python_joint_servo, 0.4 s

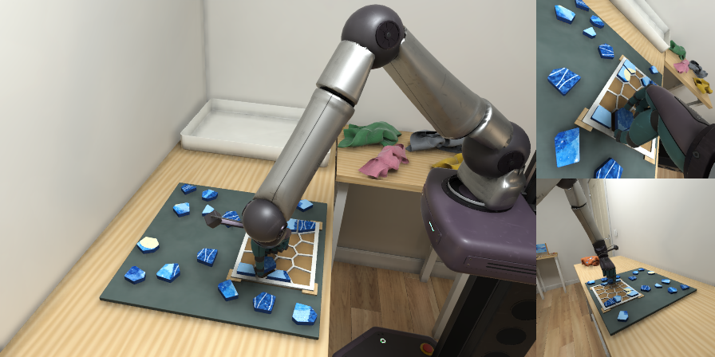R joints -14 55 21 93 126 -68 -25, 492 118 47, 0 1 -100, 1 -100 -1, 27, tips 14 17 124, 15 75 125, 6 44 67, -10 42 60, -21 40 55. Torso joints 723. Base. Camera 401 736 659, 12 -84 -53, -98 -18 5
arm.servo_j([-0.237, 0.968, 0.362, 1.629, 2.202, -1.184, -0.437])
arm.gripper.move(0.027)
arm.move_thumb(0.014, 0.017, 0.124)
arm.move_index(0.015, 0.075, 0.125)
arm.move_middle(0.006, 0.044, 0.067)
arm.move_ring(-0.010, 0.042, 0.060)
arm.move_little(-0.021, 0.040, 0.055)
torso.move(0.723)
base.move(0.000, 0.000, 0.000)

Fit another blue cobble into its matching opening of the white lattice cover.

arm.servo_j([-0.243, 0.994, 0.355, 1.623, 2.181, -1.167, -0.433])
arm.gripper.move(0.012)
arm.move_thumb(0.014, 0.023, 0.124)
arm.move_index(0.015, 0.070, 0.125)
arm.move_middle(0.006, 0.044, 0.068)
arm.move_ring(-0.011, 0.042, 0.060)
